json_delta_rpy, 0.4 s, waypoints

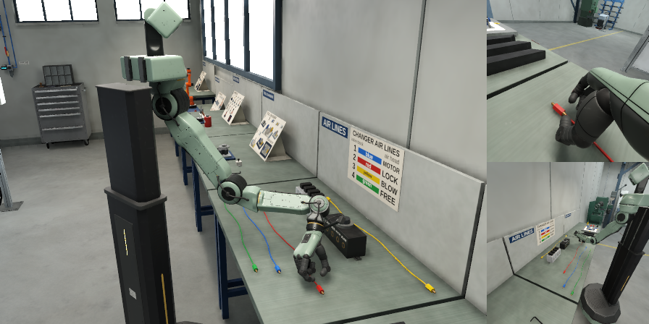R 183 -619 30, -10 -43 -90, -99 16 4, 18, tips 22 30 129, 23 82 130, 8 52 90, -14 48 80. Base. Camera -817 -1240 848, 68 66 -32, 69 -73 -3

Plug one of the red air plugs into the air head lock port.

{"arm": {"position": {"x": -11.5, "y": -16.0, "z": -30.4}, "rotation": {"roll": 0.4, "pitch": -0.3, "yaw": -0.4}, "thumb": {"thumb_x": 0.0, "thumb_y": 0.6, "thumb_z": -0.4}, "index": {"index_x": 0.0, "index_y": 0.1, "index_z": 0.1}, "middle": {"middle_x": 0.0, "middle_y": 0.0, "middle_z": -0.6}, "ring": {"ring_x": 0.0, "ring_y": 0.0, "ring_z": -0.7}}, "base": {"forward": 0.1, "left": 0.0, "turn_left": 0.0}}
